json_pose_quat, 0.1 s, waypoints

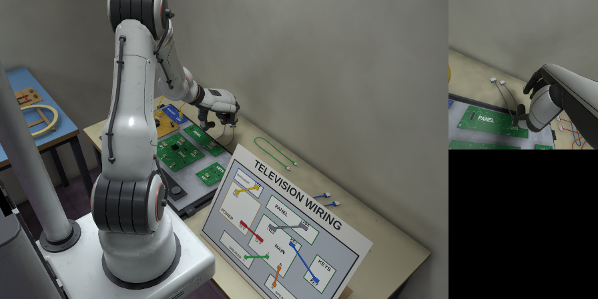R 566 361 96, 12 3 -99, 97 -21 11, 18, tips 24 38 155, 24 95 156, 9 62 105, -14 57 94, -30 56 82. Base. Camera -111 -494 967, 47 58 -67, 78 -63 0
{"arm": {"position": [0.566, 0.361, 0.096], "rotation": [0.025, 0.776, 0.628, 0.057], "gripper": 0.018, "thumb": [0.024, 0.038, 0.155], "index": [0.024, 0.095, 0.156], "middle": [0.009, 0.062, 0.105], "ring": [-0.014, 0.057, 0.094], "little": [-0.030, 0.056, 0.082]}, "base": [0.000, 0.000, 0.000]}

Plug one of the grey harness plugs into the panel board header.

{"arm": {"position": [0.603, 0.393, 0.093], "rotation": [-0.011, 0.818, 0.558, 0.137], "gripper": 0.019, "index": [0.024, 0.094, 0.156], "little": [-0.030, 0.056, 0.083]}}
